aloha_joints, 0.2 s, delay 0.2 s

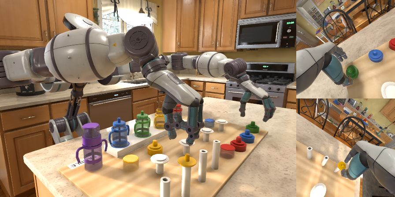R joints 125 40 -86 74 71 -68 37, 962 -257 175, -1 1 -100, 100 -1 -1, 15, tips 21 33 153, 23 83 155, 8 54 93. L joints 128 43 -102 67 81 -53 29, 985 354 94, 0 0 -100, -100 0 0, 80, tips 21 -8 154, 34 -108 155, 9 -108 155. Torso joints 408. Base. Camera 1218 -667 373, -65 73 -21, 74 67 0
[2.228, 0.753, -1.783, 1.163, 1.422, -0.923, 0.501, 0.67, 0.021, -0.008, 0.154, 0.034, -0.108, 0.155, 0.009, -0.108, 0.155, 2.180, 0.700, -1.500, 1.285, 1.242, -1.191, 0.643, 0.13, 0.021, 0.033, 0.153, 0.023, 0.083, 0.155, 0.008, 0.054, 0.093, 0.408, 0.000, 0.000, 0.000]

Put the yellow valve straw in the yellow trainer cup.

[2.236, 0.754, -1.781, 1.165, 1.423, -0.928, 0.500, 0.67, 0.021, -0.007, 0.154, 0.034, -0.108, 0.155, 0.009, -0.108, 0.155, 2.192, 0.658, -1.516, 1.189, 1.260, -1.159, 0.594, 0.12, 0.021, 0.032, 0.153, 0.023, 0.083, 0.154, 0.008, 0.054, 0.093, 0.405, 0.000, 0.000, 0.000]
